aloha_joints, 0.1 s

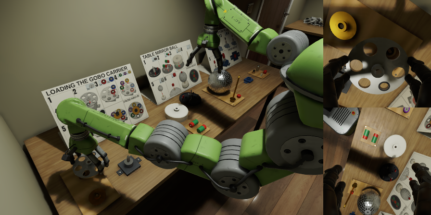R joints -22 69 33 11 121 147 97, 648 37 309, 0 2 -100, 70 71 1, 126, tips 18 -74 147, 18 74 147, -18 74 147, -18 -74 147. L joints 46 27 53 19 138 121 -39, 466 602 75, 0 0 -100, 66 75 0, 109, tips 19 64 148, 18 -61 147, -18 -61 147, -18 64 147. Torso joints 731. Base. Camera -61 517 699, 74 -29 -61, -35 -94 2
[0.809, 0.464, 0.920, 0.332, 2.415, 2.114, -0.679, 0.86, 0.019, 0.064, 0.148, 0.018, -0.061, 0.147, -0.018, -0.061, 0.147, -0.018, 0.064, 0.147, -0.384, 1.203, 0.576, 0.192, 2.119, 2.571, 1.697, 1.00, 0.018, -0.074, 0.147, 0.018, 0.074, 0.147, -0.018, 0.074, 0.147, -0.018, -0.074, 0.147, 0.731, 0.000, 0.000, 0.000]

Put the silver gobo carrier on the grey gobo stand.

[0.786, 0.370, 1.070, 0.284, 2.407, 2.139, -1.089, 0.75, 0.019, 0.048, 0.150, 0.018, -0.035, 0.149, -0.018, -0.035, 0.148, -0.018, 0.033, 0.148, -0.384, 1.201, 0.579, 0.192, 2.119, 2.572, 1.697, 1.00, 0.018, -0.074, 0.147, 0.018, 0.074, 0.147, -0.018, 0.074, 0.147, -0.018, -0.074, 0.147, 0.731, 0.000, 0.000, 0.000]
